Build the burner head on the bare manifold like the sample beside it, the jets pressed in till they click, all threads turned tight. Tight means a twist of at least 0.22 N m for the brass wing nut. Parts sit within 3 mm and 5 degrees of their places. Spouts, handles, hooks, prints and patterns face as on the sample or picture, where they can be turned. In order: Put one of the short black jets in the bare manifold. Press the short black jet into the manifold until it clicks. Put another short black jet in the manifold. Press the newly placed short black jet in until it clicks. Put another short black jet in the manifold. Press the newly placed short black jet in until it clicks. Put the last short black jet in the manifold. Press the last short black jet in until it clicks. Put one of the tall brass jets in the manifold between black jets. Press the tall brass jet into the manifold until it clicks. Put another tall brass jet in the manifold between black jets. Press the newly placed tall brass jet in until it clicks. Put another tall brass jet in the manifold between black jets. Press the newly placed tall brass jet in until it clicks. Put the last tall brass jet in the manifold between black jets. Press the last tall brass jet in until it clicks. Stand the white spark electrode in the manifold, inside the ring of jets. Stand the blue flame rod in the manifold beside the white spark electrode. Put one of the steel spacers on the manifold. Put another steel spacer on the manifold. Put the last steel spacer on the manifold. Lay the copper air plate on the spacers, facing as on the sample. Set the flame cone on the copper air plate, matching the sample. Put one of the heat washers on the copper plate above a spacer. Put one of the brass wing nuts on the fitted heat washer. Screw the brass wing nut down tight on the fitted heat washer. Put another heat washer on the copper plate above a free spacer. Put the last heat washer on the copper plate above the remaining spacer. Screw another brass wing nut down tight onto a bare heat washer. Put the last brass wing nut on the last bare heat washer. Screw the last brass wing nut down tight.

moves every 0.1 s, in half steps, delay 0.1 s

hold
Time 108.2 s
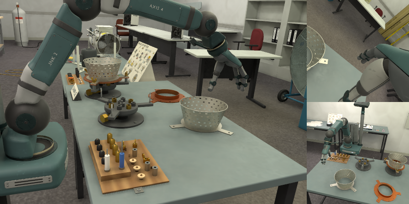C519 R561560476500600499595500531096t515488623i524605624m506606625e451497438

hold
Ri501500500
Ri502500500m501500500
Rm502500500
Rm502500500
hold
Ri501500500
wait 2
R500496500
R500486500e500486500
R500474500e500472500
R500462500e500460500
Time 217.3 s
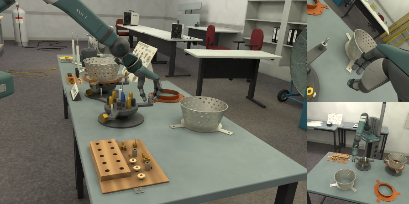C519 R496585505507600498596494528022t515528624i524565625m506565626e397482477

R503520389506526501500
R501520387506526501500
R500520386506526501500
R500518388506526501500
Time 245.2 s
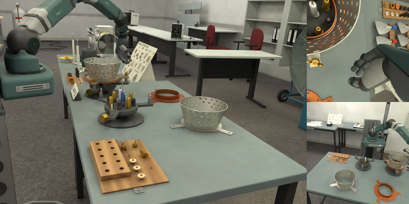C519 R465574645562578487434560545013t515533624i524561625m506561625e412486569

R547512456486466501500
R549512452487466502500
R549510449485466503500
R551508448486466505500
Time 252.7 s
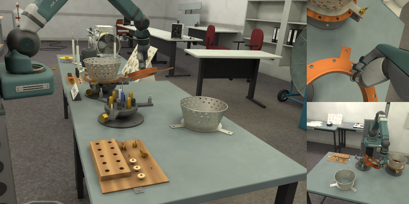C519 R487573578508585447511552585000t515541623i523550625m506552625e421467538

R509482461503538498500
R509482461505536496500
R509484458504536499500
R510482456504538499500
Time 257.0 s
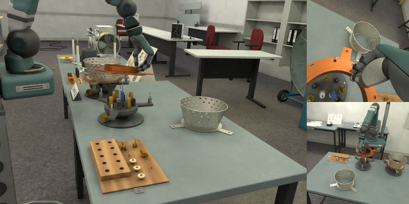C519 R484557526471595508595530495000t515541624i523550625m506551624e397452511

hold
R498496501
hold
B499500495
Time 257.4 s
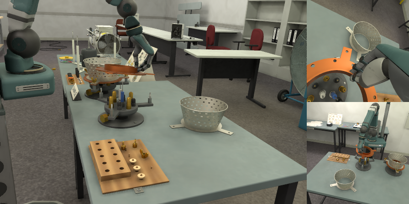C519 R484557526470595508595530495000t515540624i523550625m506551624e397452511

B496500486
B493500475
R499498498i494480489m497473479 B491500465
B489500456
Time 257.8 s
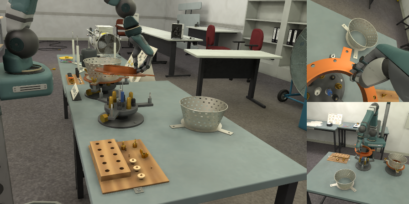C519 R483557516471595510595530489000t515540624i524550625m506551624e395452507

B486501448
B484501441
R499496498 B482501434
B481501429
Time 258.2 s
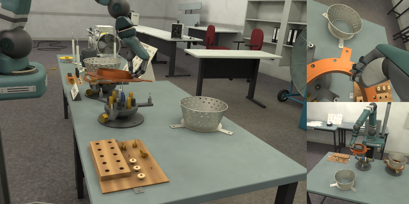C519 R478557493473595515591530473000t515540624i524550625m506551624e390452499

B480501424
B479502421
B478502418
B478502418
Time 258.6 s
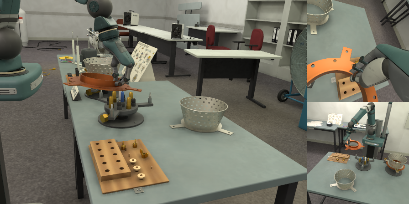C519 R465557462477595521582530452000t515540624i524550625m506551624e381452489

B478502420
B479502422
B480502425
B481501429
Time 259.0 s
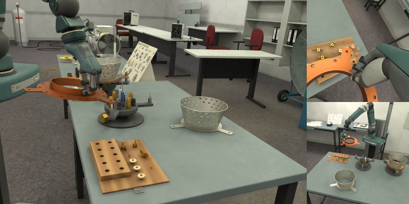C519 R446557436483595526569530434000t515540624i524550625m506551624e370452481

B482501435
B484501440
B486501447
B488501456
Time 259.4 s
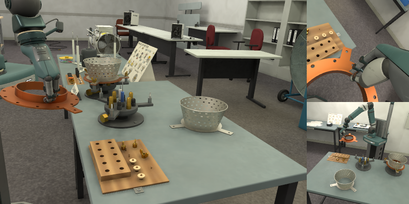C519 R426557419488595528556530423000t515540624i524550625m506551624e360452477

R501498502 B491501466
B494501476
B496500486
R501498502 B500500495
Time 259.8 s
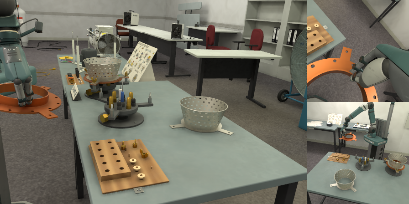C519 R417557413490595529550530419000t515540624i524550625m506551624e356452476

R501496502 B510500499
Ri494481490m497473478 B524500500
B538500499
B549500498
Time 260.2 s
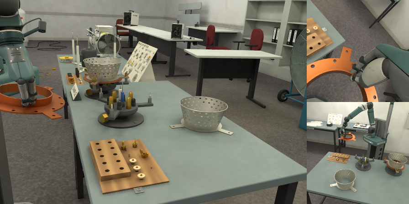C519 R426557410490595529550530419000t515541624i524550625m506551624e364452473

B557500498
B560500498
B560500498
B555500499
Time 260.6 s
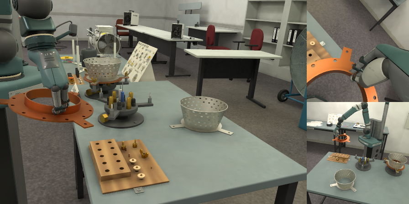C519 R449557400490595529550530419000t515541624i524550625m506551624e388452464

B547500499
B535500499
Rt508546467 B522500500
hold
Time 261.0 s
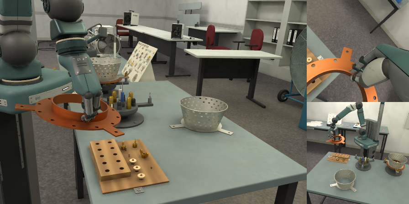C519 R464557394490595529549530418000t515540624i524550625m506551624e402452457

hold
hold
hold
hold
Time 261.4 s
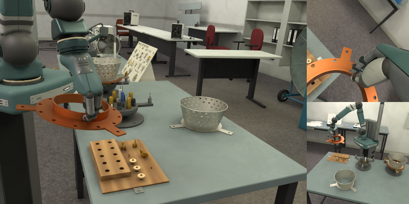C519 R464557394490595529549530418000t515540624i524550625m506551624e402452457

R501498502
hold
hold
hold
hold
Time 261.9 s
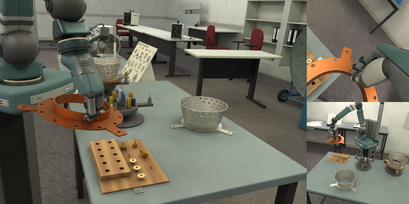C519 R464557394490595529550530419000t515540624i524550625m506551624e403452458

R502498523503496500500
R507500550502492499500
R514500579500488497500
R518500599502486496500
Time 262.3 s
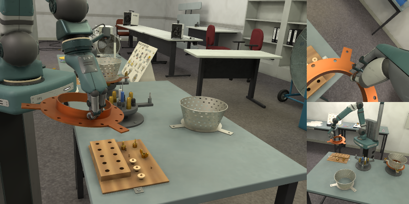C519 R465558404490595528554529421000t515540624i524550625m506551624e400451462

R521502609503482498500
R523502612503478498500
R524500614503478498500
R525500615505476496500
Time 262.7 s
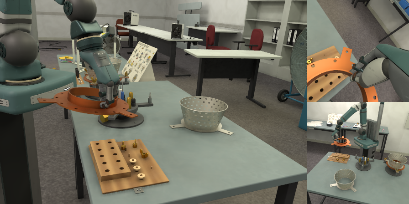C519 R469559426488596527566528430000t515540624i524550625m506551624e393450470

R527502617505474496500
R527502617505474496500
R527502617506472498500
R523502619506470498500
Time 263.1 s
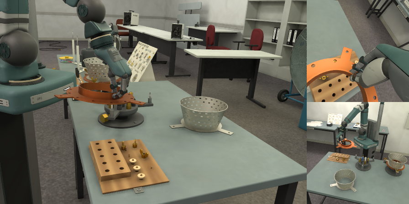C519 R473560448486596525579527445000t515540624i524550625m506551624e389450473

R525502621506470498500
R522502621506470498500
R520502622506472498500
R519502623506472498500
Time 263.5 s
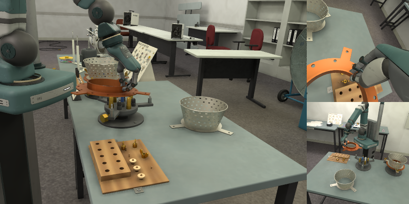C519 R477561471482596523590526464000t515540624i524550625m506551624e389450472

R519502623506472498500
R516502623507472500500
R513500622507474500500
R511502623507474500500
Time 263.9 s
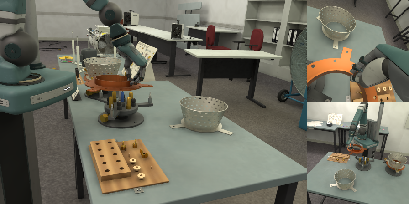C519 R480561495479595522595525483000t515540624i524550625m506551624e395450473

R511502623507476500500
R510502622507478500500i494482490m497472477
R509504613506480501500
R506508600506484501500
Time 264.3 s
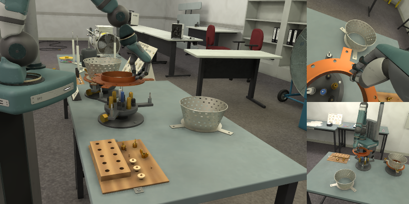C519 R483563518477595521597524499000t515540624i524550625m506551624e403451478

R503528572506490501500
R499550543504494502500
R497558520
R497550510
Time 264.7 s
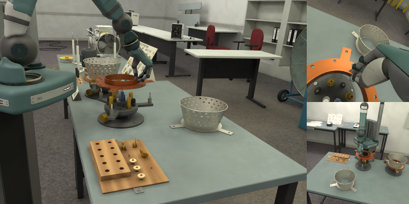C519 R484572527476595521597524505000t515540624i524550625m506551624e412453483

R498528504
Ri494483491
hold
hold
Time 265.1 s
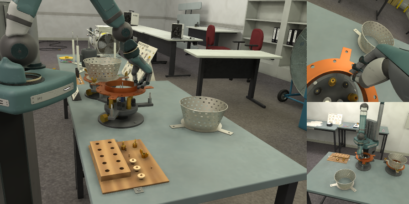C519 R484576527476595521597523505000t515540624i524550625m506551624e415454485

R498498504
hold
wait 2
R498498501500500503500
hold
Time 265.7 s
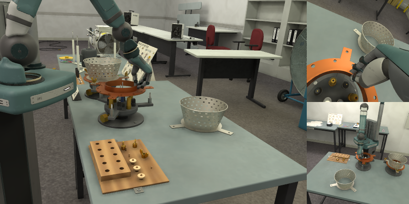C519 R484576528476595521597524505000t515540624i523550625m506551624e415455485

R498502501
R500506500501502502500
R499508498
R499508498501502502500
R498508497501504502500
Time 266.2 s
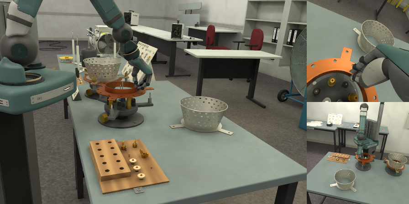C519 R484578527476595522597524504000t515540624i523550625m506551624e417455485

R500508497
R499508498501502502500
R498508501
R498508501
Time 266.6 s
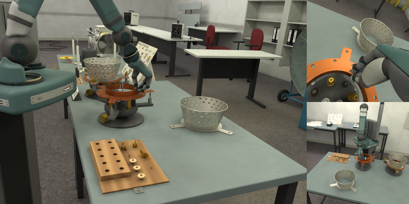C519 R484580526477595523597523502000t515540624i523550625m506551624e418456486

R498508501
R498506501
R498506504
R498506504
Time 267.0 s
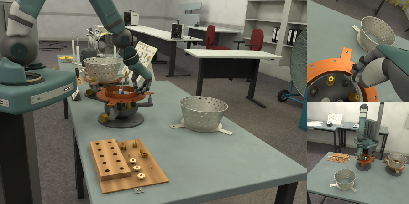C519 R484582526477595523597523502000t515540624i523550625m506551624e419456486

R500508503
R498508501
R498508501
R497506502
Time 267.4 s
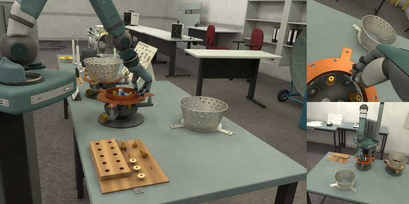C519 R484584526477595523597523502000t515540624i523550625m506551624e422457487

R497506502
R500508503
R500508503
R500506503
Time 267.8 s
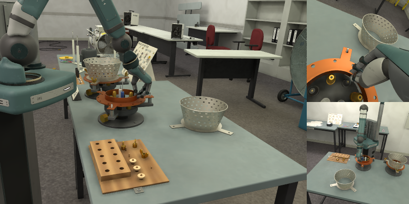C519 R484586526477595523597523502000t515540624i523550625m506551624e423458488

hold
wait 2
R497502502t503529486i497490496m498483489
Rt500503499i500499500m500498499
Rt500498500i500502500m500502500
